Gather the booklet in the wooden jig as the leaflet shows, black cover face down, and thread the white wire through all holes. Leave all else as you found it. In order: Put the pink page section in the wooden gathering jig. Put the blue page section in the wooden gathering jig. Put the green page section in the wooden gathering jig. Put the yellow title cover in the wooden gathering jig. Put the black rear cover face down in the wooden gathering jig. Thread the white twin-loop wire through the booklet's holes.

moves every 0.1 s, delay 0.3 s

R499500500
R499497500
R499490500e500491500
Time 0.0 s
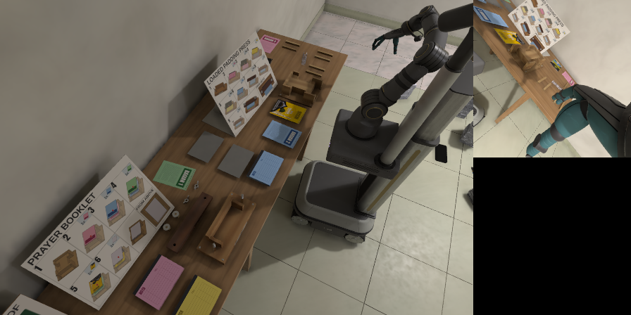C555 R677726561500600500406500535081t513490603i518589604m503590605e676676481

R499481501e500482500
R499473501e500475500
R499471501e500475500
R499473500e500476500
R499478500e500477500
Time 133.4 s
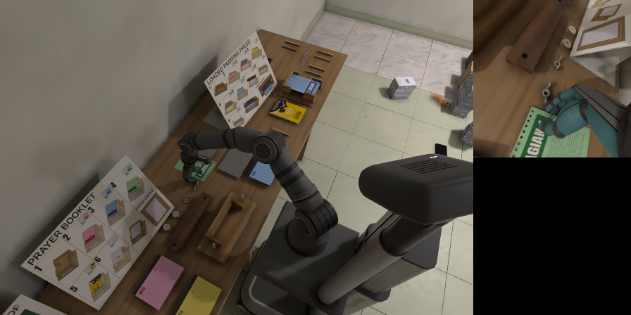C555 R459770412539586532434550444022t512523604i518555605m504559606e524687388

R501496501
Rm500482491
Rm500481490
R501498502498500503500m500480490
R501499502496500506500
R501500503495501508500m502480489
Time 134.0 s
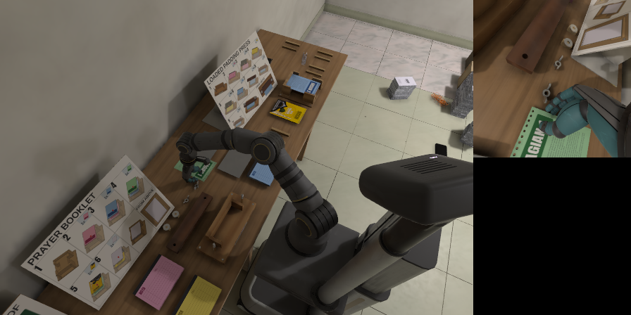C555 R459769412540585533436552444022t512523604i518555605m503560607e523687387

R501500503495501508500m502480489
R502500503495501507500
R502500503496500506500m501482490
R502499504498501505500
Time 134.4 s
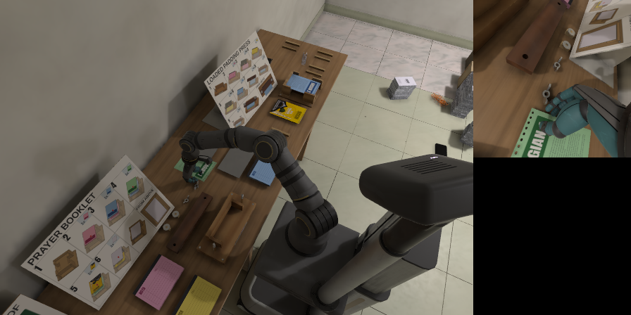C555 R459770412535589528432545442020t512523604i518555605m503556605e525687389

hold
Ri500503501m502484491
Rm502484492
Rm502485492
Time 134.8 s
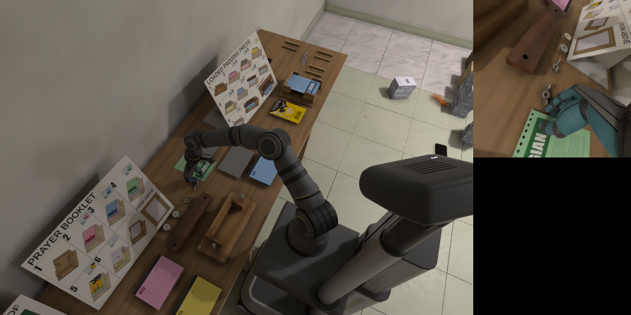C555 R459771411529593523430537439018t512523604i518553605m502554604e528688392

Ri500504501
R502498503501500499500m502485492
R502499503502500499500i500504501
Ri500504501m501485493
R502499502i500504501m500486493
Ri500505501
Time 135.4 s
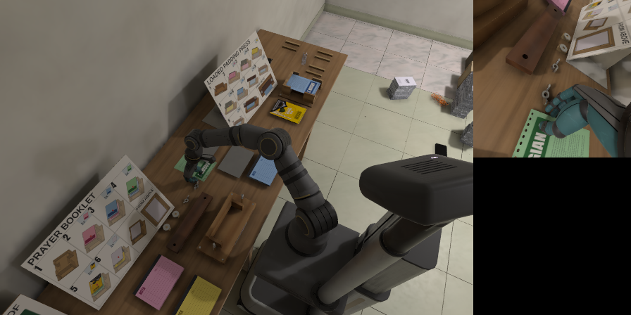C555 R459771411529593524430537439018t512523604i518554605m503554604e529687392

hold
Rm500487493
Ri500499500m500501500
Ri500499500
Rm500501500
Ri500501500m500501500
R501500501500500499500i500501500m500501500
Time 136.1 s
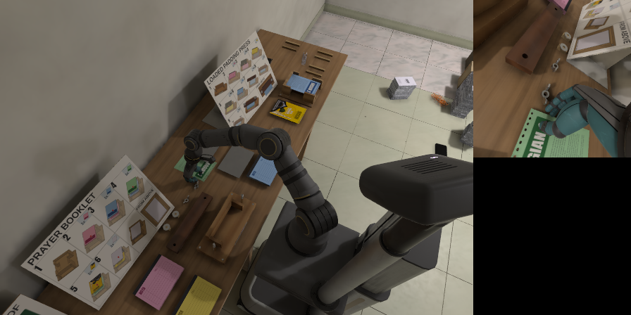C555 R459771412529592525430538440018t512523604i518554605m505554605e528687391

hold
hold
hold
hold
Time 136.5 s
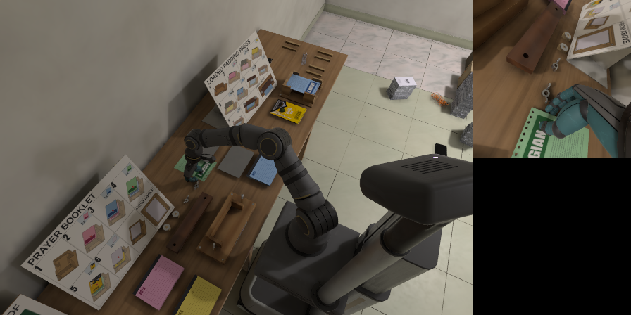C555 R459770412530592525430539440020t512523604i518554605m505557605e529687391

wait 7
R500499500
hold
hold
Rm500501500
hold
hold
Rm500501500
Rm499501500
hold
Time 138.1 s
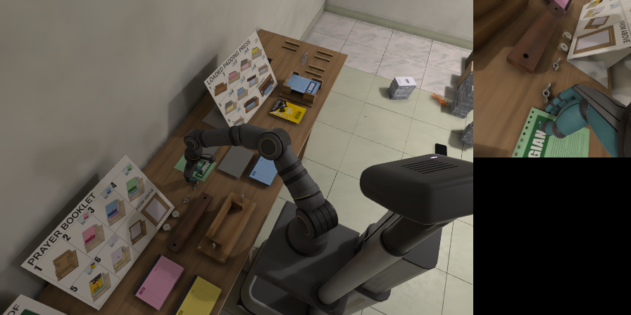C555 R459770412530592525430539440021t512523604i518554605m505558605e528687391

hold
hold
hold
Rm500499500
hold
hold
Rm500499500
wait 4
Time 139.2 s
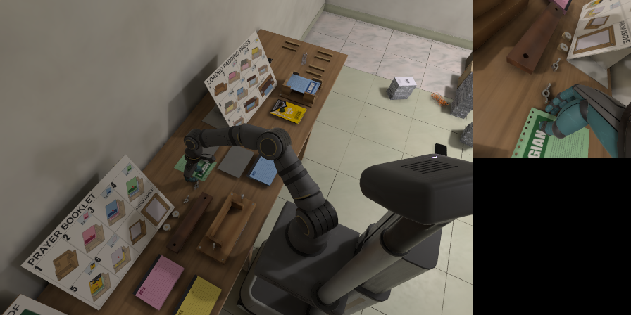C555 R459770412530592525430539440021t512523604i518554605m504558605e528687391

hold
R500500500499500501500
R500501500499500502500
R500502500498500503500m499499500
R500501500497500503500
R501501500
R501501501
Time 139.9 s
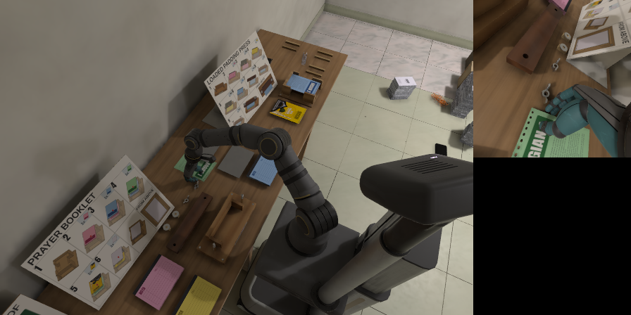C555 R459771412529593524430538440020t512523604i518554605m504558605e529687391

hold
Ri500499500
hold
hold
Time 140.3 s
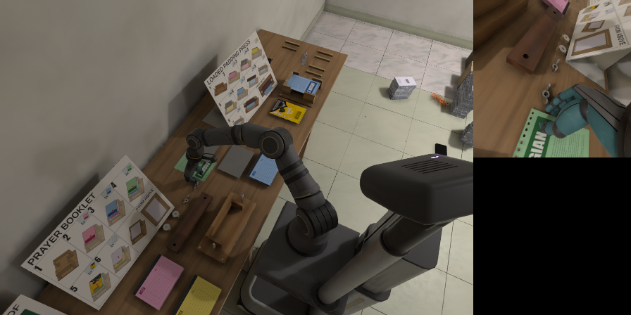C555 R459771412527594522429534439020t512523604i518554605m503557605e530688392

R499498501i500502500m501498500
R497494501501501499500i500502500
R497484501502500498500
R498474501502500498500m500497500
R501467503m500499500
R504467505501503499500
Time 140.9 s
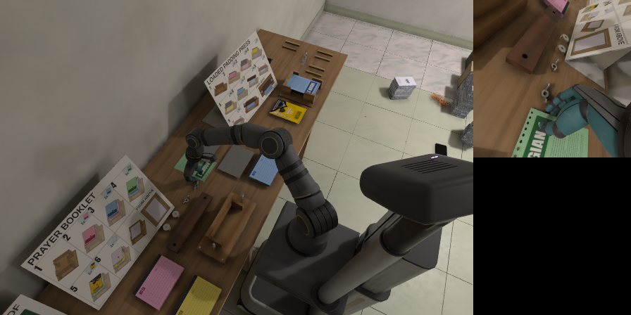C555 R459771412527594522429535439020t512523604i518555605m504557606e530688392

R507477510501519500500
R510489514502536500500
R512491517503548500500m500501500
R512486517503551500500
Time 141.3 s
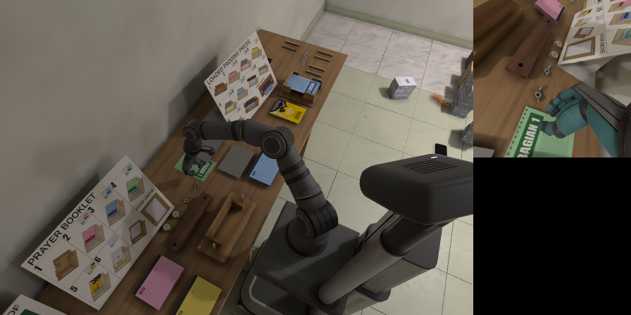C555 R459758413529593523428538442019t512523604i518555605m504554605e530683390

R512489517503552500500
R512498518503551499500
R513504518503551498500
R513505517503551498500
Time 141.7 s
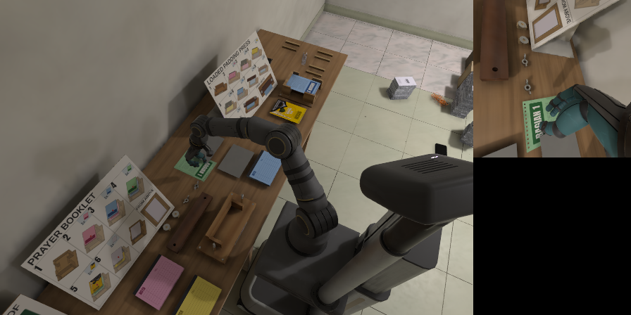C555 R464754419538592506408538494020t512523604i518555605m504555605e534676385

R513505517503552497500
R513506517502552497500e489503494
R514506517502552497500
R515506518502551497500
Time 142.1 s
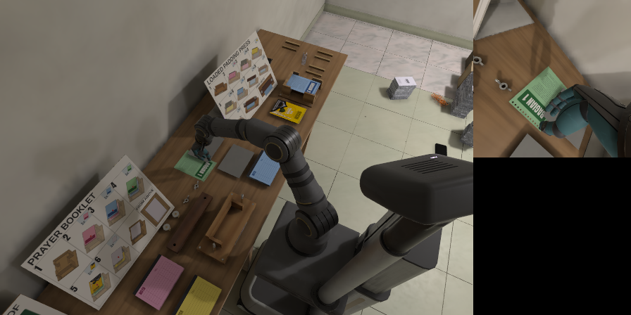C555 R468755425537592483425540553020t512523604i518555605m504555605e532672379

R514506517501551496500
R514506517500551496500
R515506516500552496500
R514507514500549497500
